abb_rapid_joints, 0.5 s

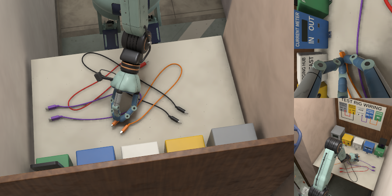R joints 3 31 126 -150 39 2, 537 -106 31, 70 -35 -62, -46 45 -77, 1, tips 0 -5 145, 11 4 147, -9 4 147. Torso joints 266. Base. Camera 1126 -98 1328, -44 6 -90, 16 99 -1
MoveAbsJ [2.6,31.4,126.1,-149.8,38.7,2.4], vmax, fine, tool0;
g_MoveTo 0.8;
Set_thumb [0.0,-4.6,145.1];
Set_index [10.6,3.6,146.6];
Set_middle [-8.6,3.8,147.0];
Set_torso [266.0];
Set_base [0.0,0.0,0.0];

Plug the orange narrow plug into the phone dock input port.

MoveAbsJ [2.6,27.8,126.6,-147.7,36.0,-0.2], vmax, fine, tool0;
g_MoveTo 0.6;
Set_thumb [0.0,-1.6,143.5];
Set_index [1.8,1.1,142.5];
Set_middle [-0.3,0.2,142.8];
Set_base [-0.1,-0.1,0.0];
